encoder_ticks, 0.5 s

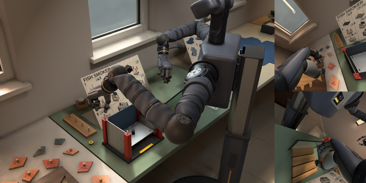R joints 74 66 -79 132 115 -64 -67, 312 -138 218, 9 14 -99, -54 84 7, 27, tips 15 25 125, 24 68 126, 6 68 126, -10 40 66, -22 39 60. L joints 59 93 -43 123 87 -68 23, 441 379 331, 0 0 -100, -98 18 0, 22, tips 15 -28 124, 24 -66 125, 7 -66 125, -10 -40 66, -22 -39 60. Torso joints 759. Base. Camera -74 1307 1062, 30 -79 -53, -94 -35 -1
2887,2797,1148,3552,3358,1316,1285,27,15,25,125,24,68,126,6,68,126,-10,40,66,-22,39,60,2718,3105,1564,3446,3038,1269,2305,22,15,-28,124,24,-66,125,7,-66,125,-10,-40,66,-22,-39,60,759,0,0,2048

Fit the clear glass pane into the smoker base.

2868,2600,1118,3548,3343,1215,1160,27,15,25,125,24,68,125,6,68,126,-10,40,66,-21,39,59,2719,3105,1564,3447,3037,1269,2306,22,15,-28,124,24,-65,125,7,-66,125,-10,-40,66,-21,-39,60,759,0,0,2048
